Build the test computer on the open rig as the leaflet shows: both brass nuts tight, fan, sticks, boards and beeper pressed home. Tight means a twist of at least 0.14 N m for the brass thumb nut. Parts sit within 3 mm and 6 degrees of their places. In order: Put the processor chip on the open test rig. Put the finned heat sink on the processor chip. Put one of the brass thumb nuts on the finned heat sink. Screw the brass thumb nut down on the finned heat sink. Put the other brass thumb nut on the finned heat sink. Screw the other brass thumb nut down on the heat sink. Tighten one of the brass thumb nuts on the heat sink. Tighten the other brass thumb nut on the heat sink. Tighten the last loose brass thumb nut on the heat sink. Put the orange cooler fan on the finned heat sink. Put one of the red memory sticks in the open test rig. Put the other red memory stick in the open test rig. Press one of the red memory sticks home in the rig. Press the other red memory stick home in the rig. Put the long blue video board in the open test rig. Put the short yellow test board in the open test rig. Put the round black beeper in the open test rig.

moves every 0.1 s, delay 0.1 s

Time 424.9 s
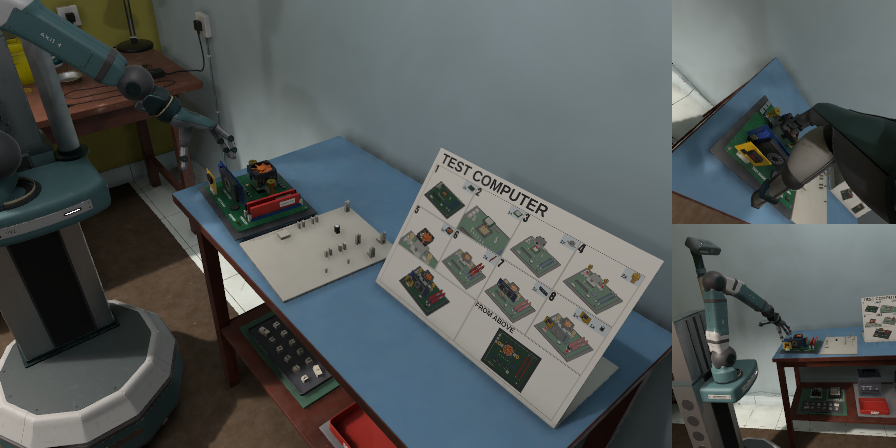C536 R421655525515596478587497550096t515488623i521604625m504606626e318555505

B528500500
B541500500
B551500500
B559500501
B563500501
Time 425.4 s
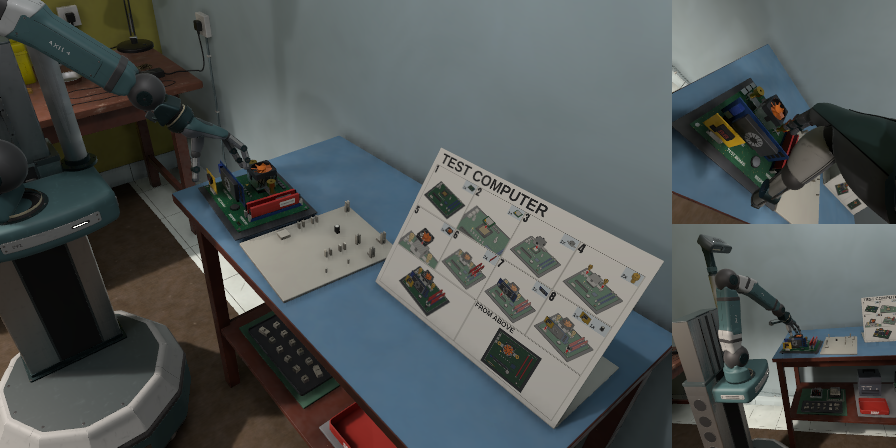C536 R433655510515596478587497550096t515488623i521604625m504606626e328555492

B564500500
B562500500
B558500500
B550500501
B540500500
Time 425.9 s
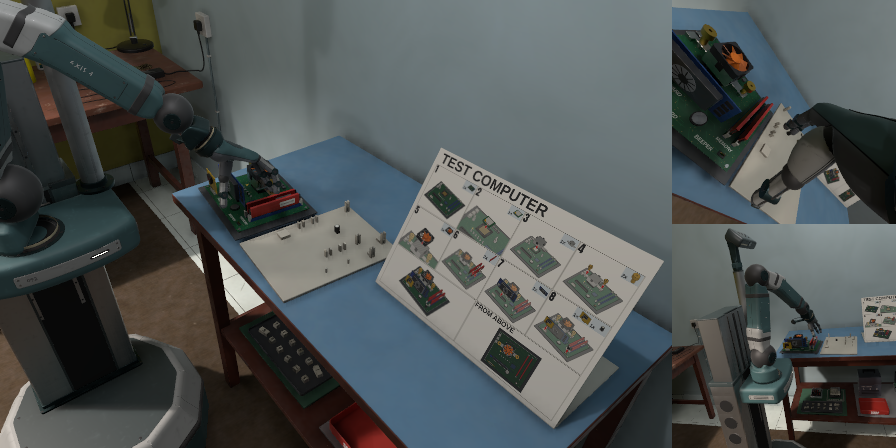C536 R453655484515596479587498550096t515488623i521604625m504606626e348555466

B528500500
B515500500
hold
hold
hold
